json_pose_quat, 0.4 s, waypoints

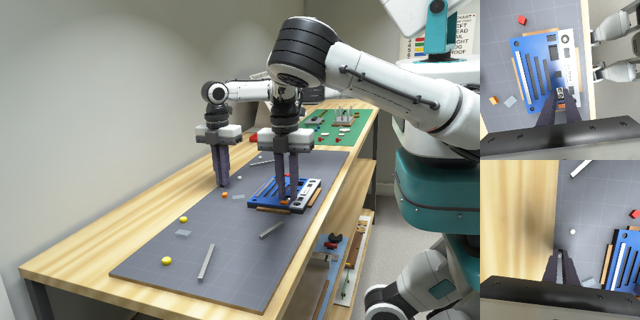R 605 -67 27, 1 0 -100, -97 22 0, 11. L 397 40 38, 0 0 -100, -99 16 0, 19. Base. Camera 258 874 408, 28 -91 -31, -96 -27 -8
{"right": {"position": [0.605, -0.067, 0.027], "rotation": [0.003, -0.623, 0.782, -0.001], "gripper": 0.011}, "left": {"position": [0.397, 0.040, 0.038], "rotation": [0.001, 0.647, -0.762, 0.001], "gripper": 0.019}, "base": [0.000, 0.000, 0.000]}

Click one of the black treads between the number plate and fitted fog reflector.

{"right": {"position": [0.605, -0.067, 0.060], "gripper": 0.000}, "left": {"position": [0.410, 0.051, 0.067], "rotation": [0.000, 0.684, -0.730, -0.001], "gripper": 0.030}}
